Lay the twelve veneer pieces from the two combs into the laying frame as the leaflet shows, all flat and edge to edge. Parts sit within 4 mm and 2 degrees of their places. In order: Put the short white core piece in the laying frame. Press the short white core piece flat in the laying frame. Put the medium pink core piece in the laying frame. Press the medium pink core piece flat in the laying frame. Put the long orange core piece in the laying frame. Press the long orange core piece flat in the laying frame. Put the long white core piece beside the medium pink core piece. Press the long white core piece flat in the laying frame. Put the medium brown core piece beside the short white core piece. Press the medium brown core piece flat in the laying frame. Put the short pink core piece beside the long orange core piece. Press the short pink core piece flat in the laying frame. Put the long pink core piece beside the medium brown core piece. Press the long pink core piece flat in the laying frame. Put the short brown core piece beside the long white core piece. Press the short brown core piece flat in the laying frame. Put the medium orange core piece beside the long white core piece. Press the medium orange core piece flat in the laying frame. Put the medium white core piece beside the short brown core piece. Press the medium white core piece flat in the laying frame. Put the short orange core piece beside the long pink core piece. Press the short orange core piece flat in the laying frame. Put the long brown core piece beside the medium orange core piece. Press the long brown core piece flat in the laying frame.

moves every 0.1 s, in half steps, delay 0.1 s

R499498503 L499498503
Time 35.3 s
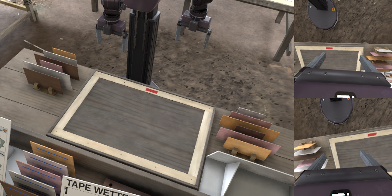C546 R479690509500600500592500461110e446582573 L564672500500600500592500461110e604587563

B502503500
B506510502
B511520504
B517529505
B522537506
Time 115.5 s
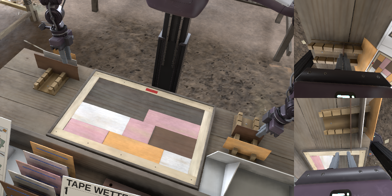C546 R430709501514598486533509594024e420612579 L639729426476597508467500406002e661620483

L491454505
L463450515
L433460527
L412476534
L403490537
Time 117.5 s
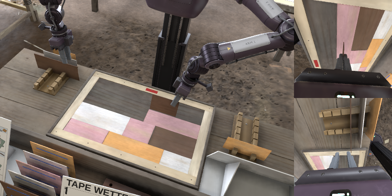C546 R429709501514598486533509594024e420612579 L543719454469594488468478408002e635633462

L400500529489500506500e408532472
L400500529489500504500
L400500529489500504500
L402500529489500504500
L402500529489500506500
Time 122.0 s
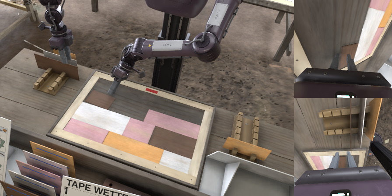C546 R429709501514598486533509594024e420612579 L479737480458580458472444422024e571650467

L495508479
L496508499
L491504505
L485504507
L482504508
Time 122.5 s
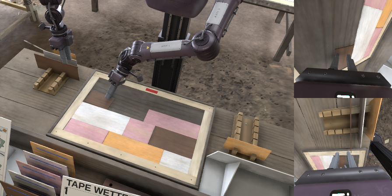C546 R430709501514598486533509594024e420612579 L477738476458580457472444422023e569650469

L485504499
L487502487
L488502483
hold
hold
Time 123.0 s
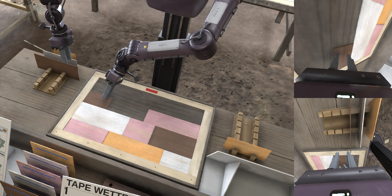C546 R430709501514598486533509594024e420612579 L474738475459581458471445422024e568650470

hold
L501480496
L508458497
L532450496503500501500e531484473
L561454486506500498500
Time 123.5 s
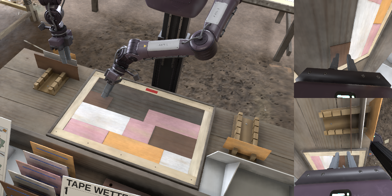C546 R429709501514598486533509594024e420612579 L474733474458581458472445421024e572648466

L582470473508500497500
L593484463509500497500
L597490457509500497500e588472466
L595490457509500497500e588466473
L595492457511500496500e590466480
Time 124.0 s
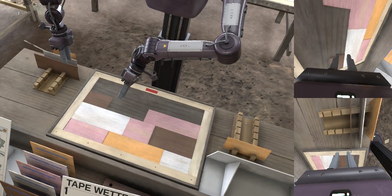C546 R430709501514598486533509594024e420612579 L495727466460584464471451418024e590644458

L596492459511500496500e591466488
L596492459509500497500e592466497
L595490457509500495500e588468504
L595490457511500494500e585466509
L595490457511500496500e579464516
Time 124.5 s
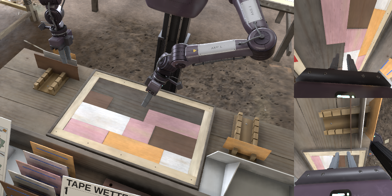C546 R429709501514598486533509594024e420612580 L524724453464589474469462413024e622632456

L596492459511500496500e579466522
L595492457509500497500e572468526
L594490458509500497500
L595490457511498496500
L596492459511498496500
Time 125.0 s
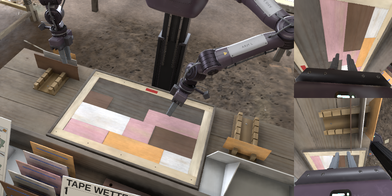C546 R429709501514598486533509594024e420612579 L547722443466592482468471410024e639625463

L596492459509500497500
L596492459509500497500
L596492459511500494500
L594494460511500494500e520480516
L594496460509500497500
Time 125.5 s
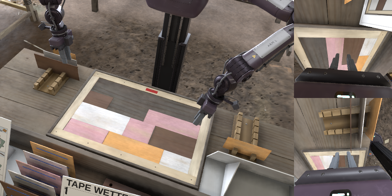C546 R430709501514598486533509594024e420612579 L577720430470595492467482407024e653618473

L597496461509500497500
L597496463511500496500
L597496463511500496500
L597498463509500495500
L595500462509500495500
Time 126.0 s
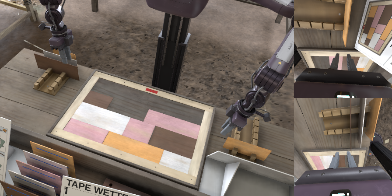C546 R430709501514598486533509594024e420612579 L604719420473596502467493406024e655616475

L590504466509500495500e478498478
L573520473507500496500e472504472
L554536480
L533542491502500499500
L516536497
